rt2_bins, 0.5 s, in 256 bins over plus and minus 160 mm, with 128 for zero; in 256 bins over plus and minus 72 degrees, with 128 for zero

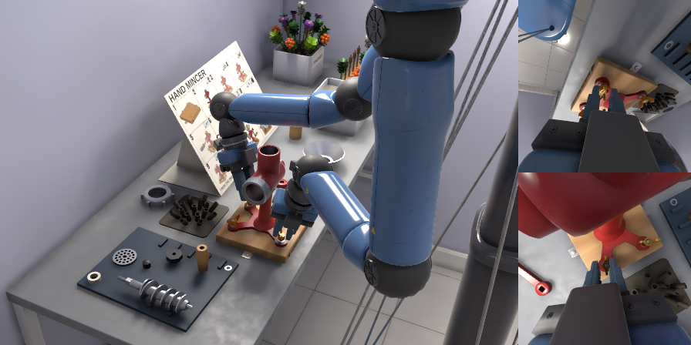R 461 -106 62, -41 23 -89, 34 94 8, 20. L 329 -9 62, 33 -19 -93, 91 34 25, 20. Base. Camera -40 945 901, 34 -76 -55, -91 -42 1

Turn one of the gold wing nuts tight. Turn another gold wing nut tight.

0 128 128 126 84 131 37 202 127 128 126 162 126 39 201 128 128 128
